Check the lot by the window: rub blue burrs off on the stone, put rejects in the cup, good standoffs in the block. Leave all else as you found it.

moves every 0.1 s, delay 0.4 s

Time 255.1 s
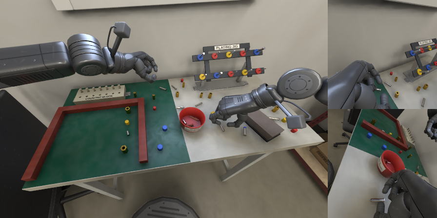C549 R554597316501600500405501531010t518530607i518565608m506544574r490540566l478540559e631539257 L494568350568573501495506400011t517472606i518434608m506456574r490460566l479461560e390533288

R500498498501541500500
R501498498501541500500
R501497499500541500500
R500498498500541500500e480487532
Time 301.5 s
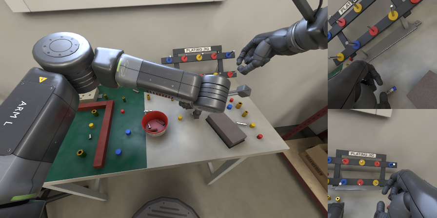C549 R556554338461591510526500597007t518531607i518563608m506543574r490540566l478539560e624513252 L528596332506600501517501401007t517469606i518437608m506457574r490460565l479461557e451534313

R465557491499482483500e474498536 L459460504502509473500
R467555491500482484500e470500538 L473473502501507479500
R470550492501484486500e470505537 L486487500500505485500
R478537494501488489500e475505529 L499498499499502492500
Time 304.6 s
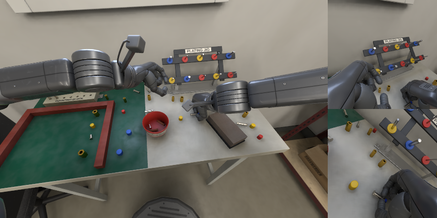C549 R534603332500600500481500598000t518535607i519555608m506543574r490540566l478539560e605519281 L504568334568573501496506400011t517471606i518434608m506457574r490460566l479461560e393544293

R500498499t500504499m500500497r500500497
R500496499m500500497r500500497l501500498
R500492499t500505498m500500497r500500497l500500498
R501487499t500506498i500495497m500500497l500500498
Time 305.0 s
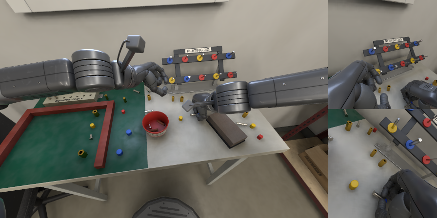C549 R534603332500600500481500598000t518536605i519554607m506544572r490540564l479539558e605519281 L504568334568573501496505400011t517471606i518434608m506457574r490460566l479461560e393544293

R502480498i501494497m500500497r500501497l500500498e502487491
R504475497500500502500e506486486
R512476495499502508500m500500497l500501498
R520481492498504513500
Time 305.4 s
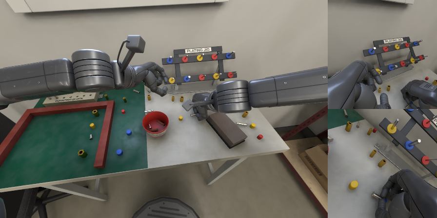C549 R534602332500600500481500598000t518536605i519553608m506544568r490540560l479539555e605518280 L504568334568573501496505400011t517471606i518434608m506457574r490460566l479461560e393544293

R528490489498505518500m500501498r500501499l500501499
R530498488498505519500e547535462
R526503489498505516500e537536468
R519503492498504512500r499501499l500501499
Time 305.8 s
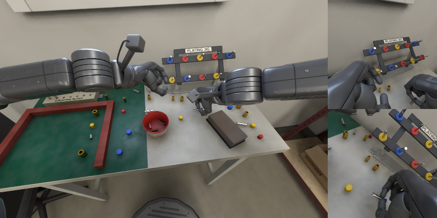C549 R535594331498600500481500598000t517536606i520553608m507544565r490540558l479539553e609514275 L504568334568573501496505400011t517471606i518434608m506457574r490460566l479461560e393544293

R509501496499502506500
hold
hold
R499499500500500500500
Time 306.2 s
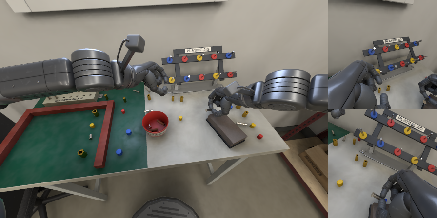C549 R546591327471596497489500599000t517536606i520553608m507545563r490541557l478540551e626526261 L504568334568573501496506400011t517471606i518434608m506457574r490460566l479461560e392544293

R500499499
R500500499
R500501499
R500502499
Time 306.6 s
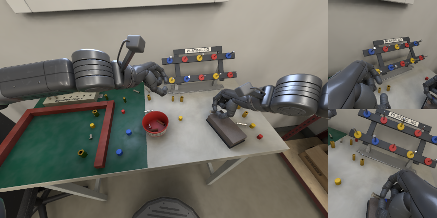C549 R548592326466594497491500600000t517536606i520553608m507545563r490542556l478541551e629529257 L504568334568573501496505400011t517471606i518434608m506457574r490460566l479461560e393544293

R500503499
R501503496
R503501492
R505500487t502505498i501494496r500501500
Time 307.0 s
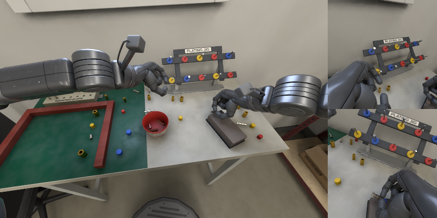C549 R548593326466594497491500600000t517536606i520553608m507545563r490542556l478541551e629529257 L504568334568573501496506400011t517471606i518434608m506457574r490460566l479461560e393544293

R507500483
R508500481
R508500480
R508500479
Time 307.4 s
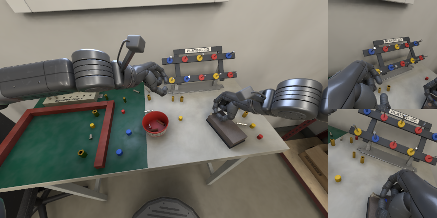C549 R549594324466594497491500600000t517536606i520553608m507545563r490542556l478541551e630530256 L504568334568573501496505400011t517471606i518434608m506457574r490460566l479461560e393544293

R509500480
R508500482
R506500484
hold
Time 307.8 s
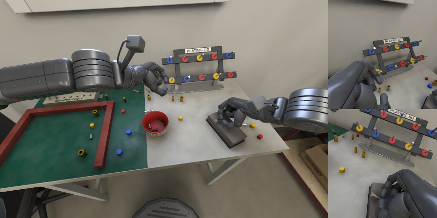C549 R552594317466594497491500600000t518536606i520553608m507545563r490543556l478541551e634533249 L504568334568573501496506400011t517471606i518434608m506457574r490460566l479461560e393544293

R499499501
R495499510
R492499516
R490500519
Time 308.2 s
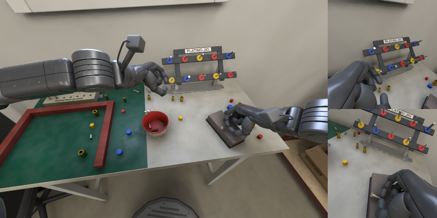C549 R555594310466594497491500600000t518536606i520553608m507545563r490543556l478541551e637537241 L504568334568573501496506400011t517471606i518434608m506457574r490460566l479461560e393544293

R490500519
R491499518
R491499518
R491499517
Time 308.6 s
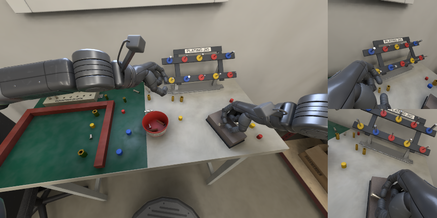C549 R553594315466594497491500600000t519536606i520553608m507545563r490543556l478541551e636536245 L504568334568573501496506400011t517471606i518434608m506457574r490460566l479461560e393544293

R493499514
hold
R501499497
R504499488
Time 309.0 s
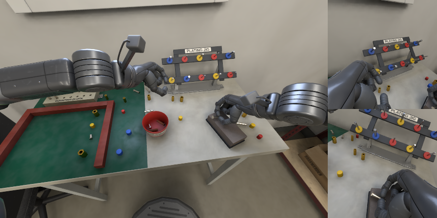C549 R550594323466594497491500600000t519536606i520553608m507545563r490543556l478541551e632533253 L504568334568573501496505400011t517471606i518434608m506457574r490460566l479461560e393544293

R507500483
R508500480
R509499480
R509499480
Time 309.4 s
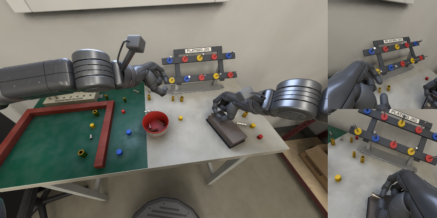C549 R549594324466594497491500600000t519536606i520553608m507545563r490543556l478541551e630532256 L504568334568573501496505400011t517471606i518434608m506457574r490460566l479461560e393544293

R508500480
R507500482
R506499485
R504499489
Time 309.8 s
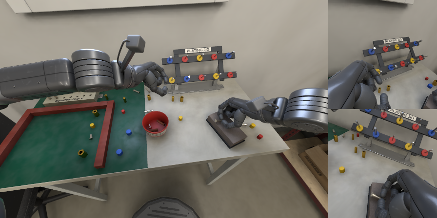C549 R552594317466594497491500600000t519536606i520553608m507545563r490543556l478541551e634535249 L504568334568573501496506400011t517471606i518434608m506457574r490460566l479461560e393544293

R502500494
hold
hold
hold
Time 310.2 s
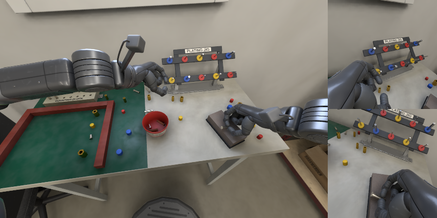C549 R555594310466594497491500600000t519536606i520553608m507545563r490543556l478541551e637538241 L504568334568573501496506400011t517471606i518434608m506457574r490460566l479461560e393544293

R500497499 L499500498501499498500
R499495499500500501500 L498500497502498496500
R493491503500501503500 L497500497503498495500
R485487507500502505500t501505498i500493495 L497500497502498495500
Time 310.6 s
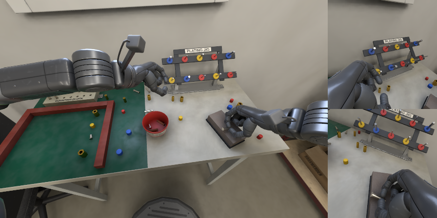C549 R556594310466594497491500600000t519536606i520553608m507545563r490543556l478541551e638539240 L504568334568573501496505400011t517471606i518434608m506457574r490460566l479461560e393544293

R474484513500503509500 L498500498501498496500
R465483518500504513500
R456483523500505516500e484488538
R450483525500506519500e481491542
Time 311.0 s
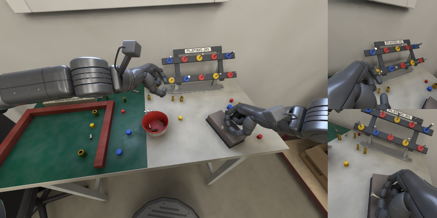C549 R554592311463593497492500600000t519536606i520553608m507545563r490543556l478541551e637539240 L503568334572569505498509400011t517471606i518434608m506457574r490460566l479461560e391546292

R448483526501507520500e479498544
R448483526501507520500
R452484524501506518500
R459486521502505516500
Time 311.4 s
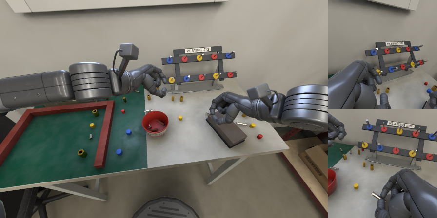C549 R538585319447585499498500600000t519536606i519553608m507545563r490543556l478541551e633534252 L503568333574568506500509400011t517471606i518434608m506457574r490460566l479461560e390547291

R471489515502504512500
R481492509501503508500
R491495504501502504500 L500499498
hold
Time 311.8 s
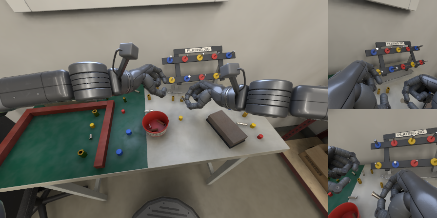C549 R517578329427568504506500600000t519536606i519553608m507545563r490543556l478541551e623535269 L503568333574568506500509400011t517471606i518434608m506457574r490460566l479461560e391547291

hold
hold
Rt500505499 L503503501497504500500
L506506502494507500500
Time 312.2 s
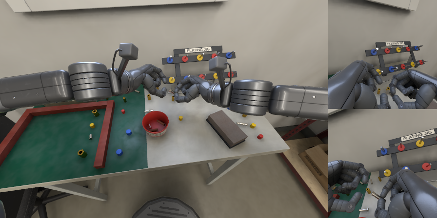C549 R510576333421561508510500599000t519536606i519553608m507545563r490543556l478541551e619540276 L503568333574567506500509400011t517471606i518434608m506457574r490460566l479461560e391547291

L509509502493508499500e503497503
L510509500495506499500t500497500i500503500e506499505
L509508498497503499500t500495500i500505500
L507506497i500505500
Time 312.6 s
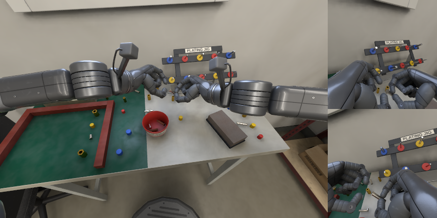C549 R510576333421561508510500599000t519536607i519553608m507545563r490543556l478541551e619541276 L504569333574568502497506400011t517471606i518434608m506457574r490460566l479461560e391547291

L504502498500500500500i501506500
Li501506500
L501500499t501499500i501506499
L502501499t500498500i500506499
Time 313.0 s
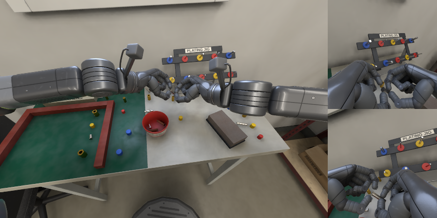C549 R510576333421561508510500599000t519536607i519553608m507545563r490543556l478541551e619541276 L508573333574566492490500401006t517468606i518437608m506457574r490460566l479461560e392547293

Lt500502500i500505499
Lt500500499i500501499
Lt501497498i501502498m500500499r500500498l500499498
Rt500503499i501495497 Lt501494497i501504497m500500497r500500497l500500497
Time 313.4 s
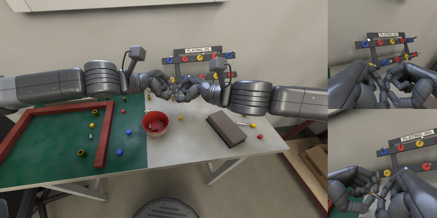C549 R510576333421561508510500599000t519536607i519553608m507545563r490543556l478541551e619541276 L509574333574567492490500401001t518466606i519444608m506457574r490460566l479461560e393548294

Rt500501500i500498499 Lr500500497l501500497
Rt500499500i500501500 Lt500495499i501505498m500500497r500500497l501499497
Rt500499500 Lm500500497r500500497l501499498
Rt500498500i500502500 Li500506498m500500497r500500497l500500498
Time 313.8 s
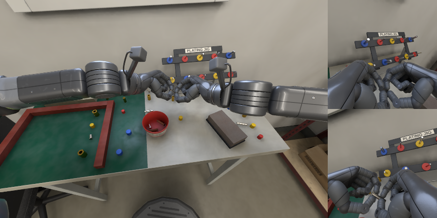C549 R510576333421561508510500599000t519536607i519553608m507545563r490543556l478541551e619541276 L509574333574567492490500401000t518466606i519446607m506457573r490460565l479461558e394548294

Rt500497500i499503500 Lt501495498m500500497r500500497l500500498
Rt500494500i499507500m500500502r500499501l500499501
Ri499508500m500499506r500498504l501497503 Li501506496m500500497r500499497l500499498
Rt499498500m500500506l501498505
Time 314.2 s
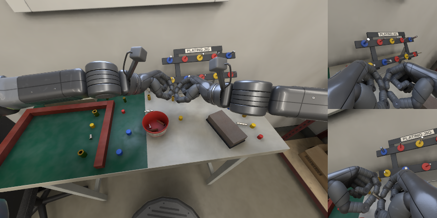C549 R510576333421561508510500599000t518535607i519554608m507545563r490543556l478541551e619541276 L509574333574567492490500401000t517465606i520446608m506457569r490460561l479460555e394548294

Rm500500506r500499507
Rm500500505 Li501506497m500499498r500499499l500499499
Rm500499504r500500504l500500504
Rm500500502r500500502l500501503
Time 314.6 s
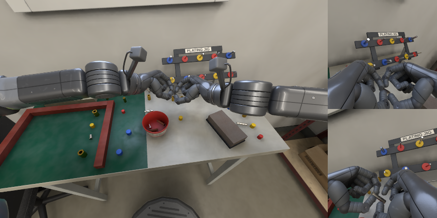C549 R510576333421561508510500599009t518529607i518562608m507544567r490541559l478539553e619541276 L509574333574567492490500401000t518465606i519447608m506457565r490459558l479459552e394548294

Rm500500502l500500503 Lm500499499r499499499
Rr500500501 L499498499
R502501499 L497496499
R505502498 L495494500
